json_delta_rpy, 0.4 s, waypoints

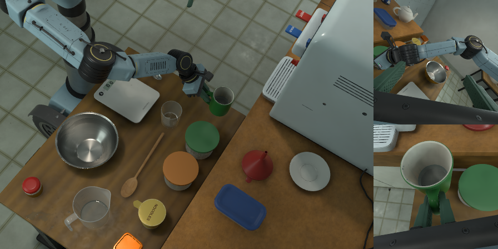R 618 -9 180, 58 16 -80, 28 -96 1, 14. L 388 77 479, 27 -90 -35, -82 -40 40, 110. Camera 859 -812 1587, -16 42 -89, 84 53 10

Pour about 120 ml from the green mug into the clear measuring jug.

{"right": {"position": {"x": 8.2, "y": 20.8, "z": -62.1}, "rotation": {"roll": 0.0, "pitch": -0.4, "yaw": 0.7}, "grip": 0.00}, "left": {"position": {"x": -0.3, "y": 0.1, "z": 0.0}}}
